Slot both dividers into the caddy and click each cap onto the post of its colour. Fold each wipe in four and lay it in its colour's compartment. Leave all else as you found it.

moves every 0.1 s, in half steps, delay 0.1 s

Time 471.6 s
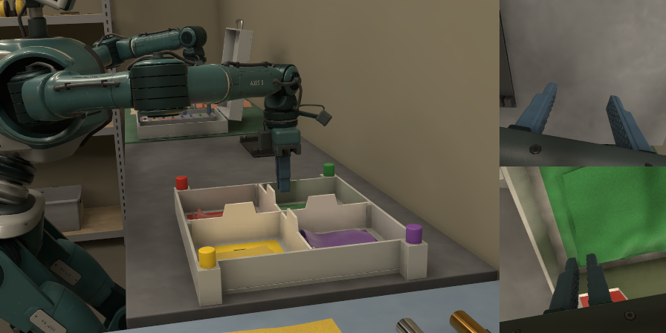C514 R512587540500600501519500402019e464527483 L459573685500600500400500498060e391529717

R494442490500500500519e492472495
R489444481e485476486
R483446475500500500524
R481448472
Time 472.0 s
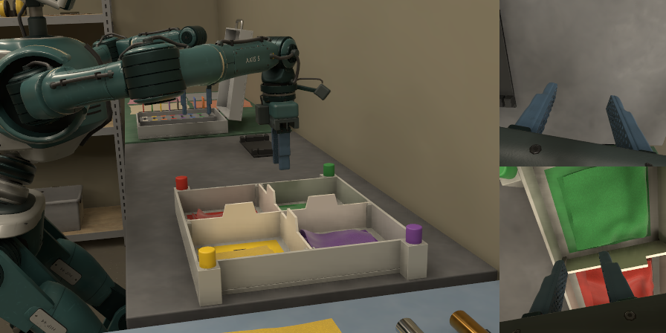C514 R511574537500600501518500402046e460522480 L459573685500600500400500498060e391529717

R481448472498500501524
R482448471
R481448472500500500524
R480450470
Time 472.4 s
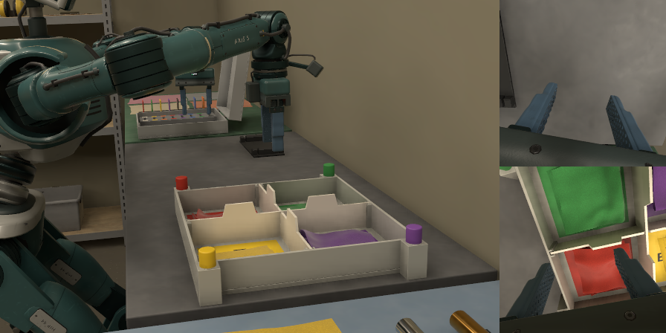C514 R507563531500600500518500402079e456519476 L459573686500600500400500498060e391529717

R481450472500500500516
R486458476
R490472483
R495486491
